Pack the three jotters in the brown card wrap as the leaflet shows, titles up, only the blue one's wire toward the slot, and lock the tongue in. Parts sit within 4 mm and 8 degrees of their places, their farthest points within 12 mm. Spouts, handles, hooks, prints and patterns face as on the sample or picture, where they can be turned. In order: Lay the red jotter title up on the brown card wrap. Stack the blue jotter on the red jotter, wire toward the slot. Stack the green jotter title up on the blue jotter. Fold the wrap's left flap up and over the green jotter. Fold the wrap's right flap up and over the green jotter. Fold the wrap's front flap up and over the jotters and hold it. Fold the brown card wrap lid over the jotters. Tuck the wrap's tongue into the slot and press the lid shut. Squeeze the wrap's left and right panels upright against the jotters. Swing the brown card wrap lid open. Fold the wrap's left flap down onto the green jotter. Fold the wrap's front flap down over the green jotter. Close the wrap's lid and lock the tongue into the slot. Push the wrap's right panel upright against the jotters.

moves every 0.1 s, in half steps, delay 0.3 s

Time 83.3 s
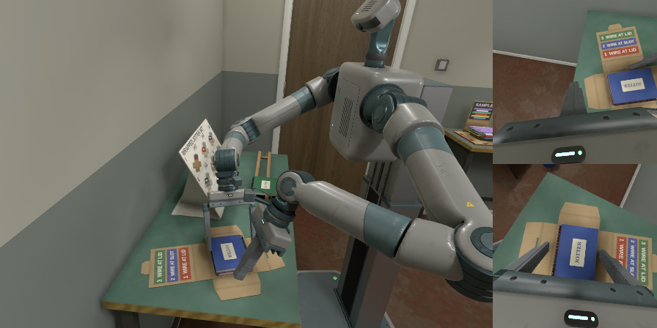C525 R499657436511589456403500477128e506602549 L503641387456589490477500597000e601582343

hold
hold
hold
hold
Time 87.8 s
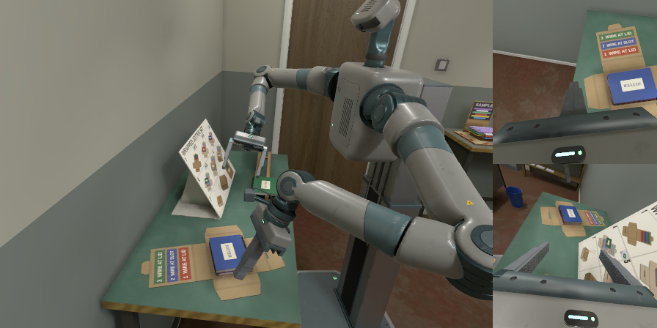C525 R504637522478561424402484515128e533560649 L503640388456589490477500597000e601581343

R568540581529498483500e538486526
R571532570524496483500e534488521
R566526560520496485500e532492520
R561520549517496485500
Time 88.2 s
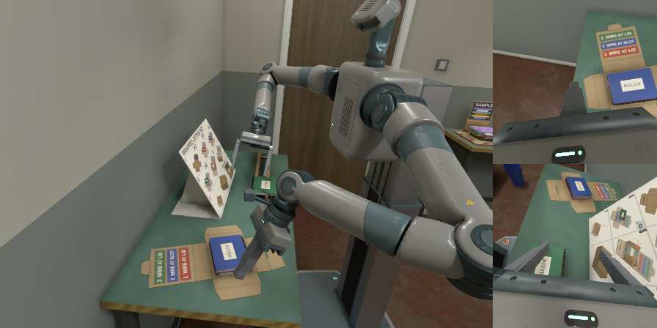C525 R513645537483576437402490514128e541557655 L503641388456589490477500597000e601581343

R553514539513496487500
R544510531510496490500
R533506523507496493500
R521504515
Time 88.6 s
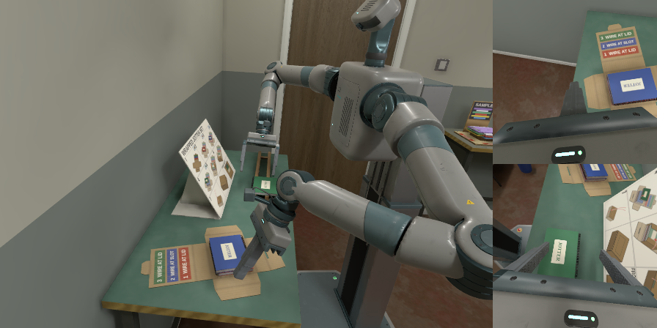C525 R523649546491583445401497512128e546556658 L503640388456589490477500597000e601581343

R512502508502498497500
R506500502
hold
hold
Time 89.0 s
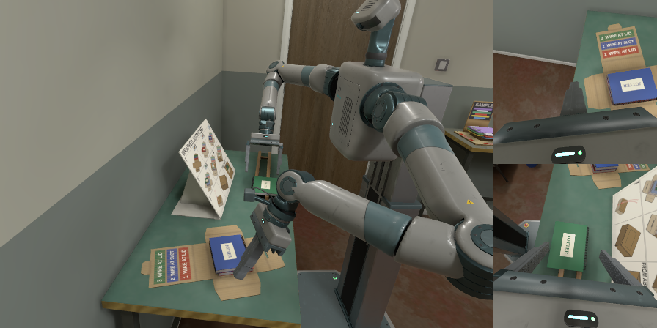C525 R527650549494585447401500510128e548555659 L503641388456589490477500597000e601581343

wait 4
R501500498
hold
hold
hold
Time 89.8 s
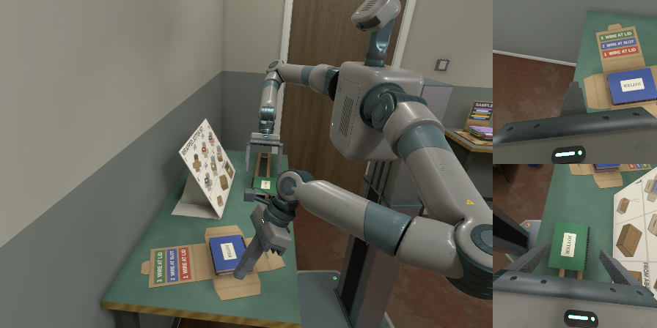C525 R527650549495585447400500510128e547555659 L503640388456589490477500597000e601581343

R503500502
R510512507e511518502
R516524511e520530506
R520540514e522538508
R520548514
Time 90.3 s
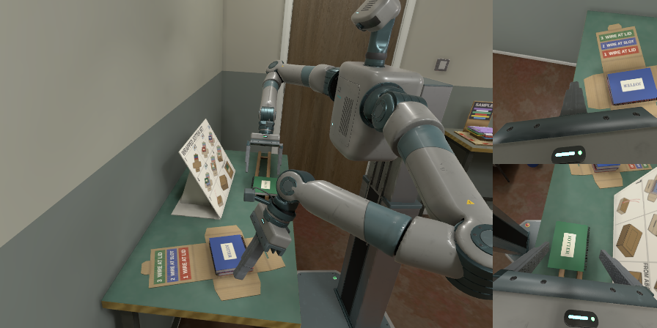C525 R527650549495585447400500510128e547556659 L503641388456589490477500597000e601581343

R515548510
R508542506
R503528502
hold
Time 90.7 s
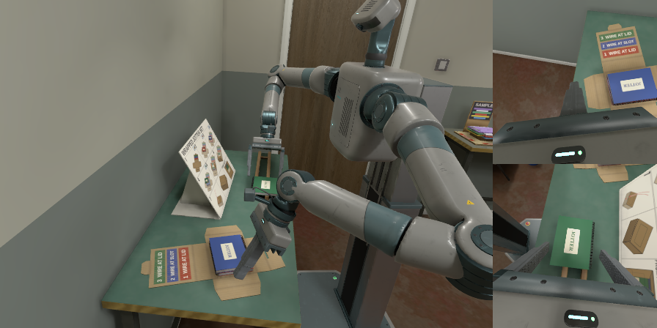C525 R530657551495585447400500510128e550561660 L503640388456589490477500597000e601582343

hold
hold
hold
R502500501500500500460
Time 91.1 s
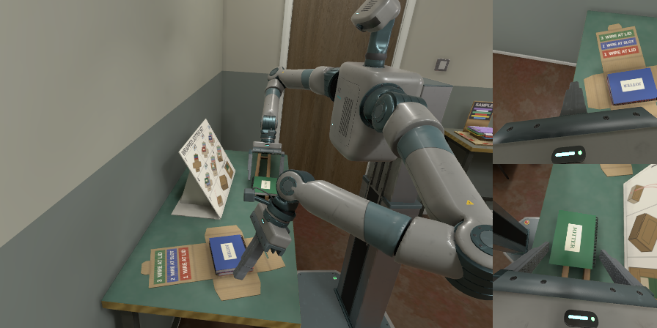C525 R530661551495585447400500510128e550563660 L503641388456589490477500597000e601582343

R502500501500500500460
R502500501500500500460
R502498501500500500490
R502498501500500500490
R502498501500500500490
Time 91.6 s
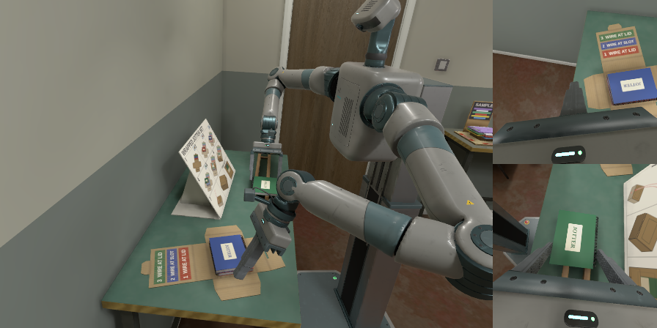C525 R530661551495585447400500510112e550563660 L503641388456589490477500597000e601582343

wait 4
R501476496
R497454483499498502500
R485446448499494502500
R474456411500492500500
R461472381500490500500e363512406
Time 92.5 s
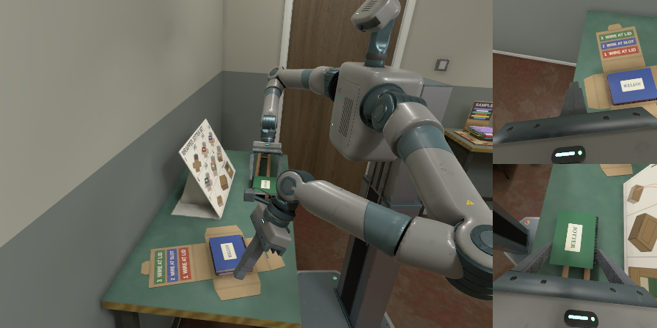C525 R530658551495585447400500510112e550562660 L503640388456589490477500597000e601582343

R455486365500488500500e351516388
R454492359499488502500
R455496357499488502500
R457496358499488502500
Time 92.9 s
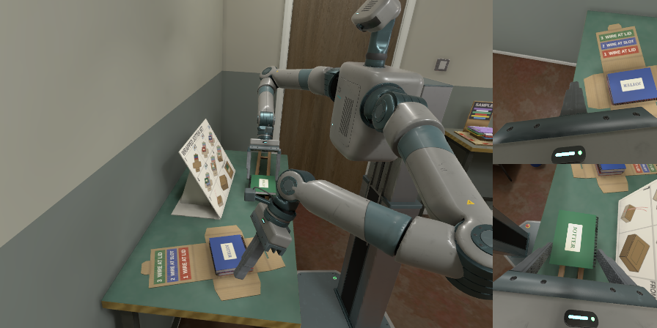C525 R525653535498585447400500504112e532563648 L503641388456589490477500597000e601582343

R457496358497488501500
R454496359497488501500e404500357
R454498359497488501500
R452496358499488502500
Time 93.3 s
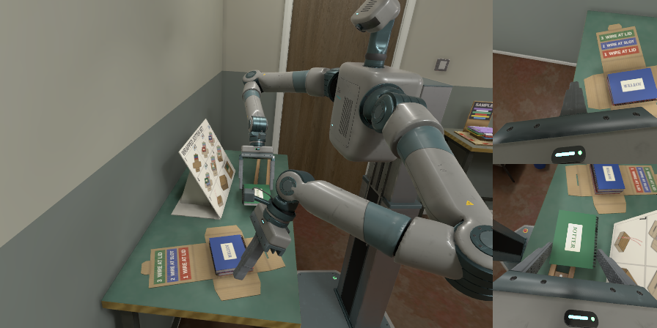C525 R517653512502585447400500497112e513566627 L503641388456589490477500597000e601582343

R454496359500488500500
R455498360500488500500
R454498362499488502500
R453500361499488502500
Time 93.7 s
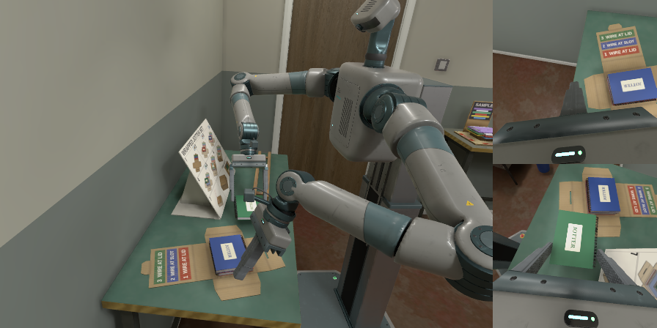C525 R510653489506585447400501490112e500565604 L503641387456589490477500597000e601582343

R453500361499488502500e475504357
R454504362499488502500e484510358
R456506366497490501500e494522365
R462504386497492501500e501526386
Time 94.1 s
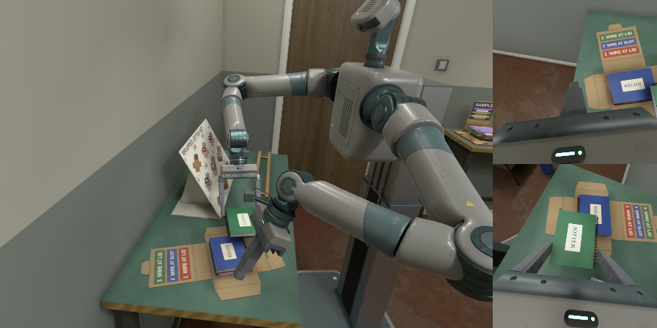C525 R502653466510585448401501483112e494565580 L503641387456589490477500597000e601582343

R471504412497494501500e504522413
R482502449499496502500e504518445
hold
hold
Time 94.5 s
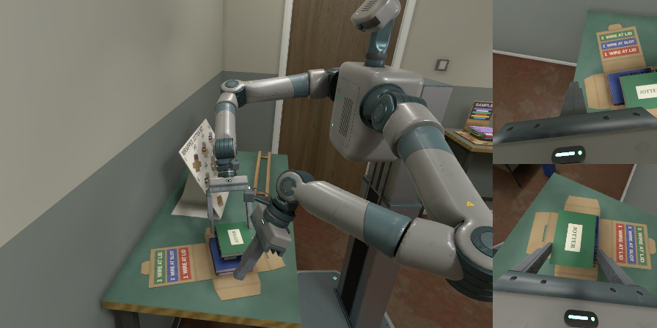C525 R496655446513585449403501478112e493568561 L503641387456589490477500597000e601581343

hold
hold
hold
hold
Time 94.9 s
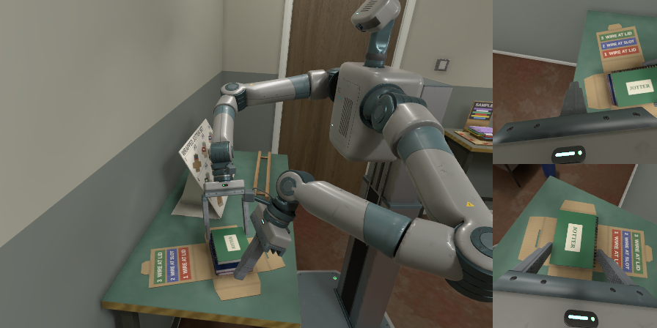C525 R495655443513585449403500477112e494569558 L503641388456589490477500597000e601582343

hold
hold
R502498504
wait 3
R503508502 L498516503499500497500
R505520503 L491540506501498496500
R505528503 L484574509500498493500
R503528502 L479598510501498491500
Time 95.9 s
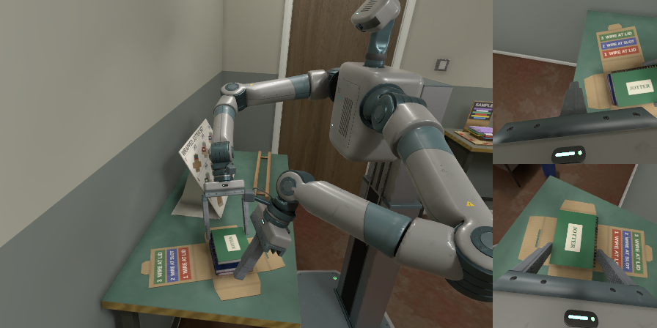C525 R495655443513585449403501477112e494569558 L503641388456589490477500597000e600582343

R502524504 L478606511502500489500
R501520503 L479600510502500489500
L484578509501500491500
R502512504 L492558509500500493500
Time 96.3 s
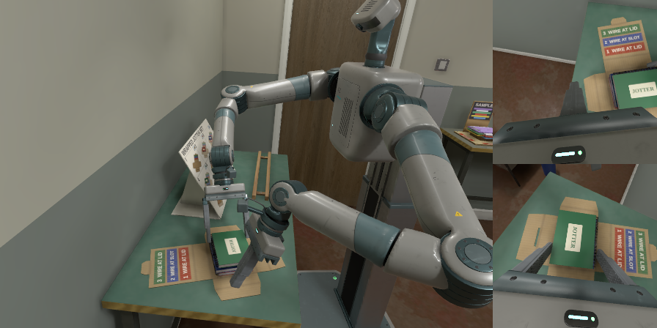C525 R495659444513585449403501477112e494572558 L500652388460591490476500597000e597594348

L495540511500500493500
L497528515
L496516519
L495506521501500498500
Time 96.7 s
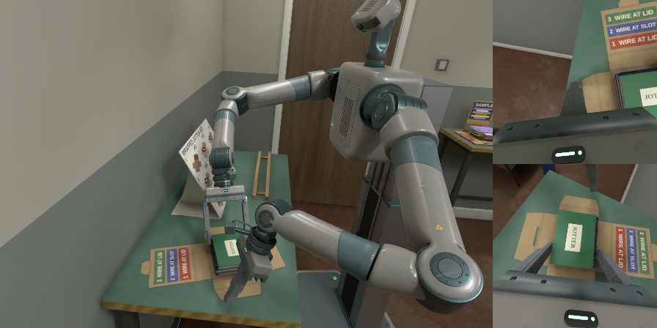C525 R495660443513584448403500477112e494573558 L498665390465593491477500597000e594602353

L495502518
L497502515
hold
hold
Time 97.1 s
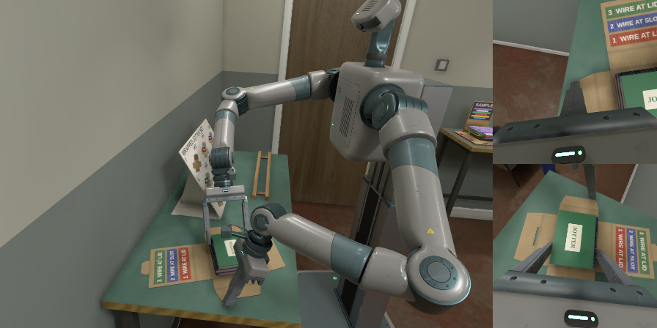C525 R495660443513584448403500477112e494573558 L497668392467594491477501597000e592605354

L499500509502500501500
L500500507
hold
hold
L500488507
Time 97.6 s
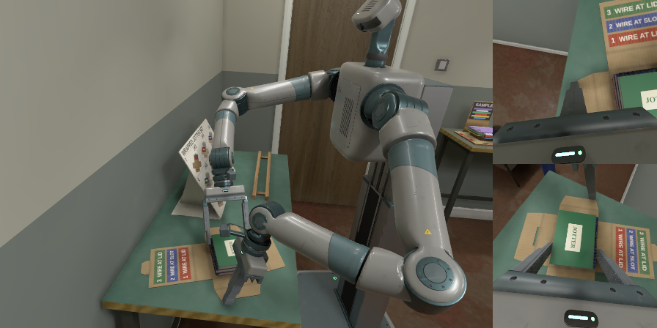C525 R495660443513584448403500477112e494573558 L497668392467594491476501597000e592605355

L500478507
L502478501
L503486495
L503504495
L502514497
L499516504
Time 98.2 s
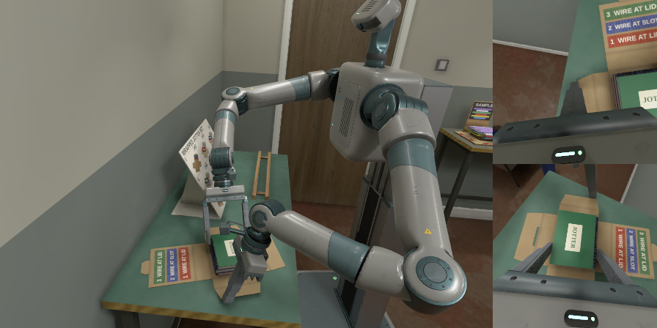C525 R495660443513584448403500477112e494573558 L497666392467594491476501597000e592604354

L499508512502500501500
L498498513511500502500
L499488512523500506500
L499484512534500507500
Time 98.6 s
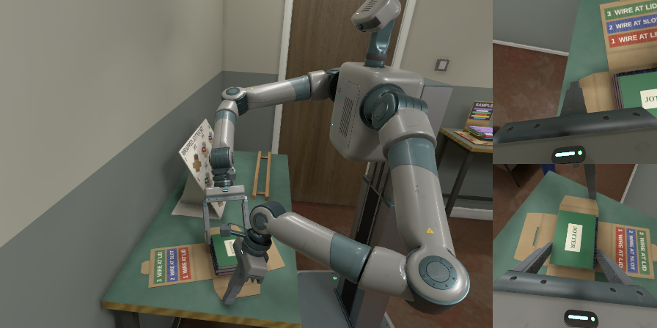C525 R495660443513584448403500477112e494573558 L497668392467594492477500597000e592605354

L500480514540502506500
L498474518539502503500
L497470522533502501500
L495464528524502500500
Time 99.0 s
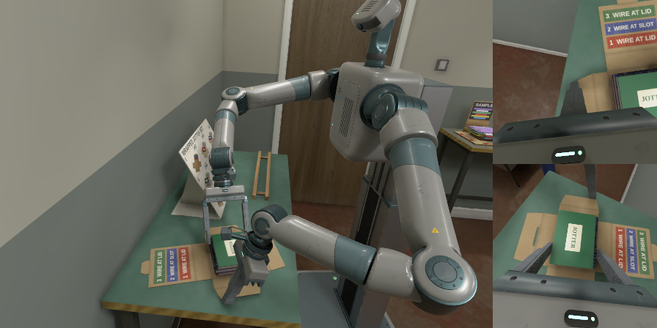C525 R495660444513584448403500477112e494573558 L497667392464593502476489597000e597601351

L495462533512502496500
L493458539503502492500
L492458543492502487500
L489456551484502484500
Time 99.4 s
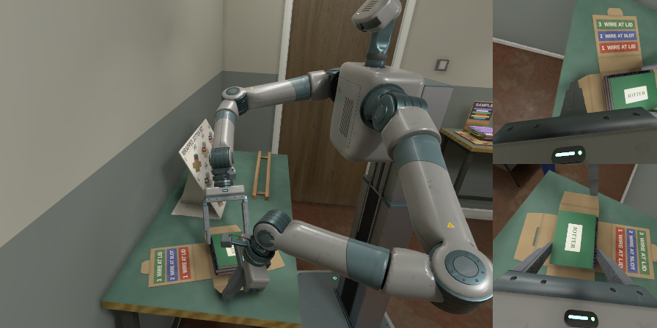C525 R495660444513584448403500477112e494573558 L496662394464592518478473594000e598597349

L487458561476502481500
L485464572473502479500
L481476577470502477500
L481490577474502477500e369536575
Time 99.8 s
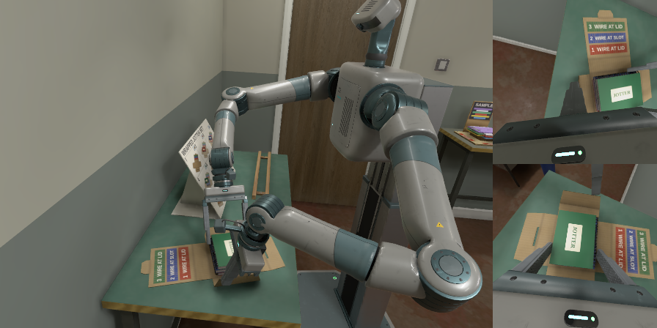C525 R495660444513584448403500477112e494573558 L495656401471594515477478595000e587601353

L483506574479502478500e380514565
L487518561481500478500e396496552
L490528549483500479500e409488544
L493530534487500484500e433488534
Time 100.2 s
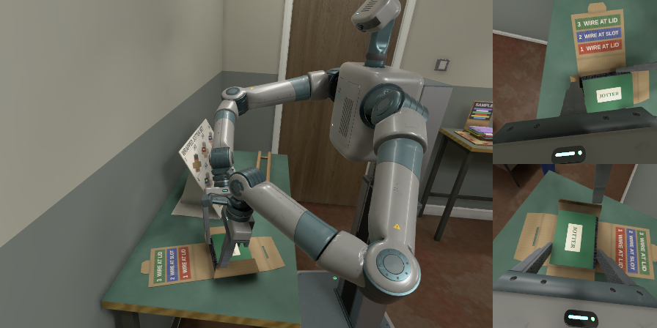C525 R495660444513584448403500477112e494573558 L492653413483599501476495597000e567607363

L495528521491500489500e456490521
L499524509e477488509
L501520503e488488499
L500514500
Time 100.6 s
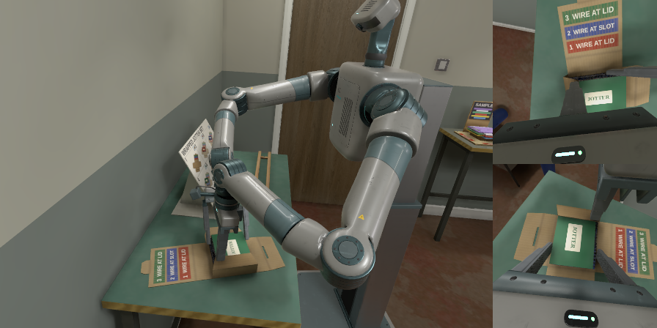C525 R495660444513584448403500477112e494573558 L490657420495600492477506597000e555605369

L501514498500500500500
hold
hold
R503504502502500501516
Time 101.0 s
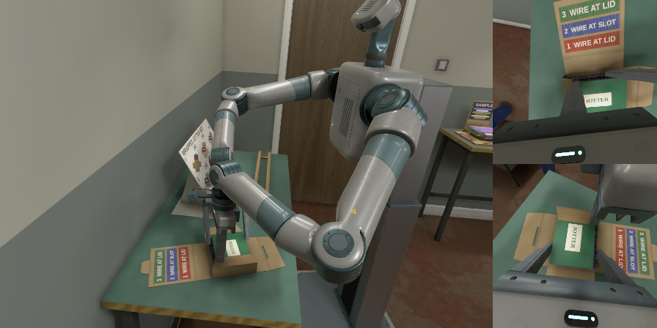C525 R495660444513584448403500477112e494573558 L490659421496600491477508597000e553603369

R503496507
R499478516
R492462536503500502500e491460530
R490462556508502510500
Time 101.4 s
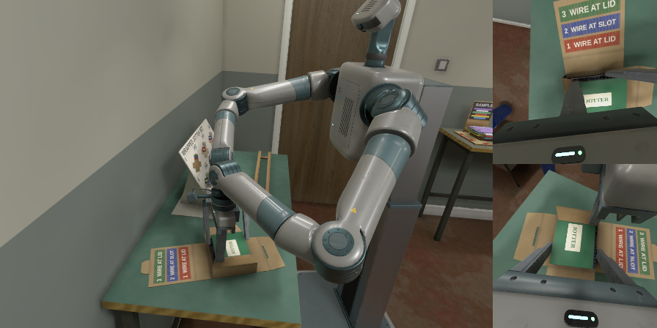C525 R495661444513585448403501477128e495574558 L490659421497600491477508597000e553603369

R493468570514504522500
R498484574522506532500
R500494570526508537460
R500502568527508538460
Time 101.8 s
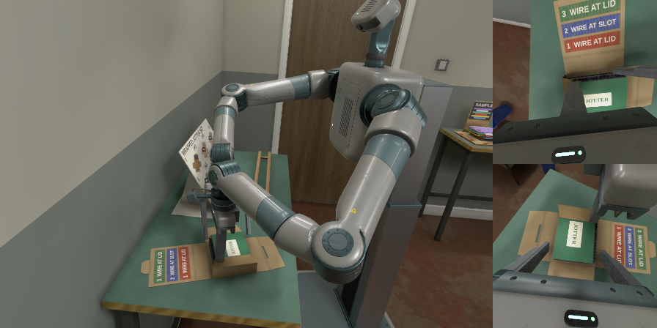C525 R494656449510586450403498478128e493565563 L490659421497600491477508597000e553603369

R499502565528510541460
R499502565528510541460
R500500563528510541460
R500500563528510541460e502480455
